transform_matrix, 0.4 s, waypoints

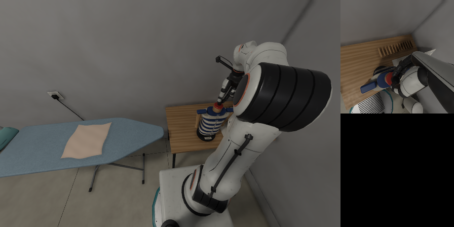R 512 -250 417, -26 34 -90, 51 -74 -43, 23, tips 22 43 176, 34 86 178, 9 89 178, -15 61 79, -31 59 72. Base. Camera 18 145 921, 64 -8 -76, -13 -99 0
matrix: 0.820 0.508 -0.264 0.512 0.572 -0.745 0.343 -0.250 -0.022 -0.432 -0.901 0.417; gripper: 0.023; thumb: 0.022 0.043 0.176; index: 0.034 0.086 0.178; middle: 0.009 0.089 0.178; ring: -0.015 0.061 0.079; little: -0.031 0.059 0.072
base: 0.000 0.000 0.000

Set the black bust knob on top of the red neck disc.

matrix: 0.975 -0.208 0.072 0.509 -0.219 -0.876 0.429 -0.252 -0.026 -0.435 -0.900 0.416; gripper: 0.009; thumb: 0.024 0.052 0.174; index: 0.033 0.082 0.177; middle: 0.009 0.084 0.176; ring: -0.014 0.061 0.080
